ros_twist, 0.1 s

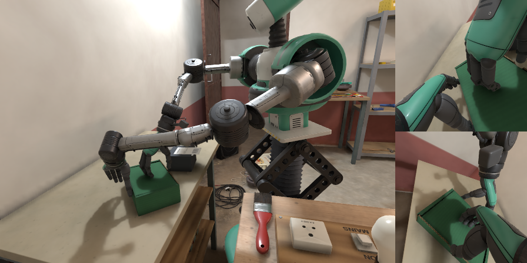R 508 91 87, -9 -5 -99, 87 49 -10, 57, tips 15 11 124, 21 83 125, 4 83 125, -13 84 122, -27 86 109. L 626 128 59, -7 -3 -100, -37 93 0, 96, tips 15 12 123, 21 -106 124, 4 -106 125, -12 -107 122, -28 -104 102. Base. Camera 425 812 456, -9 -95 -31, -99 11 -6

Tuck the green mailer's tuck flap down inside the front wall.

right_twist: {linear: {x: 0.009, y: -0.039, z: 0.137}, angular: {x: 0.37, y: -0.56, z: 0.39}}
right_gripper: {position: 0.058}
right_thumb: {thumb_x: 0.000, thumb_y: 0.000, thumb_z: 0.000}
right_index: {index_x: 0.000, index_y: 0.000, index_z: 0.000}
right_middle: {middle_x: 0.000, middle_y: 0.000, middle_z: 0.000}
right_ring: {ring_x: 0.000, ring_y: 0.000, ring_z: 0.000}
right_little: {little_x: 0.000, little_y: 0.000, little_z: 0.000}
left_twist: {linear: {x: 0.000, y: 0.000, z: 0.000}, angular: {x: 0.00, y: 0.00, z: 0.00}}
left_gripper: {position: 0.096}
left_thumb: {thumb_x: 0.000, thumb_y: 0.000, thumb_z: 0.000}
left_index: {index_x: 0.000, index_y: 0.000, index_z: 0.000}
left_middle: {middle_x: 0.000, middle_y: 0.000, middle_z: 0.000}
left_ring: {ring_x: 0.000, ring_y: 0.000, ring_z: 0.000}
left_little: {little_x: 0.000, little_y: 0.000, little_z: 0.000}
cmd_vel: {linear: {x: 0.000, y: 0.000}, angular: {z: 0.00}}
